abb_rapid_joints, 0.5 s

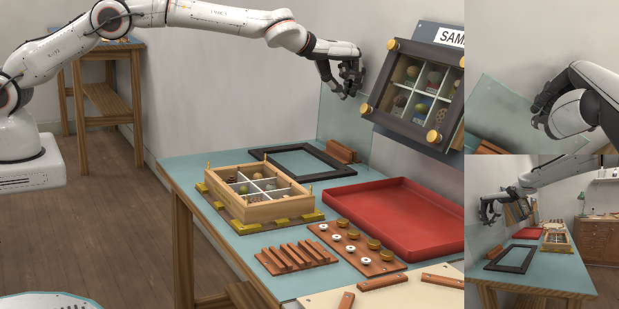R joints 25 51 47 -126 -37 136, 932 -278 194, 40 0 -92, 92 1 40, 0, tips 21 56 176, 34 77 178, 9 78 178, -14 60 80, -31 59 72. Torso joints 469. Base. Camera 44 -1599 555, 36 87 -33, 92 -38 1
MoveAbsJ [24.9,51.0,47.2,-125.5,-36.9,136.0], vmax, fine, tool0;
g_MoveTo 0.2;
Set_thumb [21.0,56.1,176.4];
Set_index [33.7,77.3,178.0];
Set_middle [8.6,77.8,177.8];
Set_ring [-14.0,59.8,80.1];
Set_little [-31.1,59.2,72.3];
Set_torso [468.5];
Set_base [0.0,0.0,0.0];

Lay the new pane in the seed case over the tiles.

MoveAbsJ [25.0,50.5,44.3,-127.9,-39.6,140.4], vmax, fine, tool0;
g_MoveTo 0.0;
Set_thumb [22.0,64.0,174.1];
Set_index [32.8,72.9,176.4];
Set_middle [8.6,73.8,175.9];
Set_ring [-15.0,61.8,79.1];
Set_little [-30.6,59.3,71.8];
Set_base [0.3,0.0,0.0];
